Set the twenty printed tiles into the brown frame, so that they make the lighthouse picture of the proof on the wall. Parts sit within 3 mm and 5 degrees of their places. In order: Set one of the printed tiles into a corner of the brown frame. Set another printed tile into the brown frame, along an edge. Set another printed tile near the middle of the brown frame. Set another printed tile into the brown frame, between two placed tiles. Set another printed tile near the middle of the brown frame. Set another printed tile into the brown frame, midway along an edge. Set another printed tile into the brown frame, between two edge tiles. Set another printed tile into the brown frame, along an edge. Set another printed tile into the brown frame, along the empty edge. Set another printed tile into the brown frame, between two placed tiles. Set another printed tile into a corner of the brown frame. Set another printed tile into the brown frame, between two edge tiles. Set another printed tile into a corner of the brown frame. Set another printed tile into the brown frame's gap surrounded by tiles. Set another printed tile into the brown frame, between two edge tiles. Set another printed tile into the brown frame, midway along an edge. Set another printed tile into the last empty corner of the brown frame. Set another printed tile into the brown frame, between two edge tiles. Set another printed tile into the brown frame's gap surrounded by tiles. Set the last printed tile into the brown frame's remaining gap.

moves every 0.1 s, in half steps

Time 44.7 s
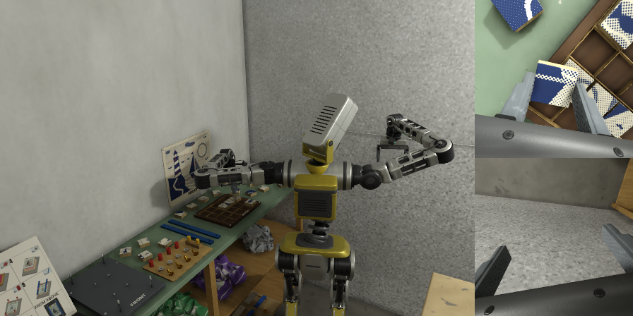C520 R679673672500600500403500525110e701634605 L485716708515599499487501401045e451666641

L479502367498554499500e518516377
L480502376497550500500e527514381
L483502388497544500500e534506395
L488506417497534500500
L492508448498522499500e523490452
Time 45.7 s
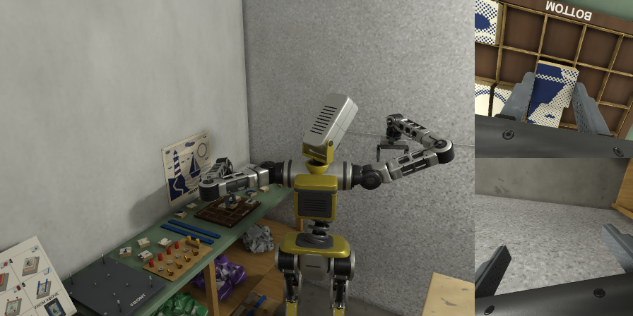C520 R679673672500600500403500525110e701634605 L480718675513599491443500418045e460665608

L500508500
L500518500
L501524498
L501524498
L500518500
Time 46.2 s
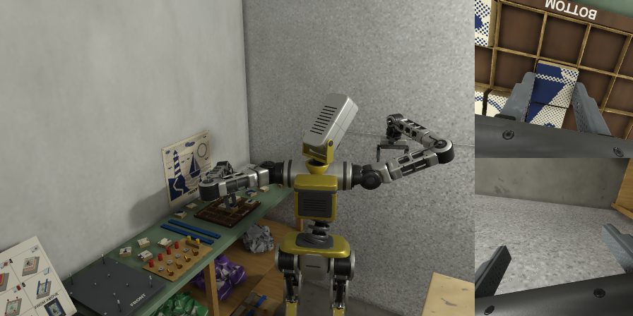C520 R679673672500600500403500525110e701634605 L480723674513599491444500417045e460665608

L499512502499500502511
hold
hold
hold
hold
L500492500
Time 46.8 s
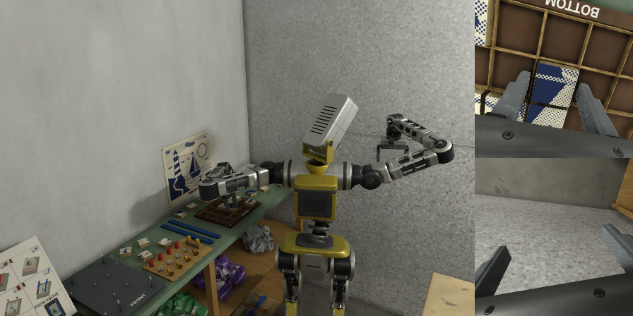C520 R679673672500600500403500525110e701634605 L480723675513599491444499417056e460665609

L502484501
L505472504
L510464513502500501500
L524472537502498501500e479502547
L542486563502498501500e468504584
